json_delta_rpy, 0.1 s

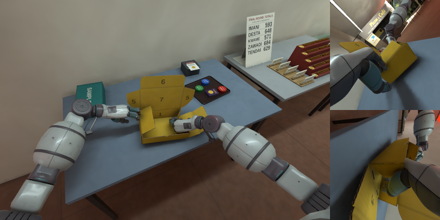R 693 -184 28, 82 8 -56, -10 99 -2, 0, tips 21 47 153, 25 69 154, 5 61 152. L 700 66 92, 30 -44 -85, 9 90 -43, 47, tips 21 -20 153, 30 -87 153, 6 -89 153. Base. Head -10 47. Camera 127 -12 751, 67 -12 -73, -17 -98 0

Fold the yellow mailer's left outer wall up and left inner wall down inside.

{"right": {"position": {"x": -0.4, "y": 0.1, "z": -0.5}}, "left": {"grip": 0.65, "index": {"index_x": 0.1, "index_y": -3.1, "index_z": 0.3}, "middle": {"middle_x": 0.1, "middle_y": -3.1, "middle_z": 0.2}}}
